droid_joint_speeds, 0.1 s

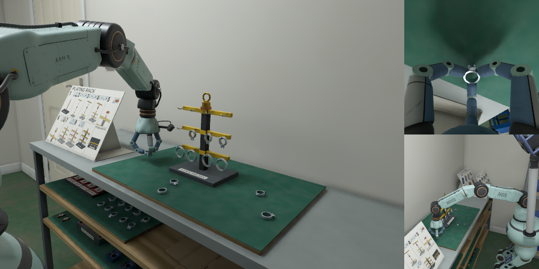R joints -30 63 47 -4 62 -151, 574 347 36, 0 2 -100, -100 -3 -1, 23, tips 0 -19 131, 17 10 130, -17 10 130. Torso joints 271. Base. Camera -63 -444 356, 75 62 -23, 64 -77 4

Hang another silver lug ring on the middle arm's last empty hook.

[0.04, -0.86, 1.46, 0.17, -1.32, 0.88, 0.94, 0.000, 0.000, 0.000, 0.000, 0.000, 0.000, 0.000, 0.000, 0.000, 0.000, 0.000, 0.000, 0.00]
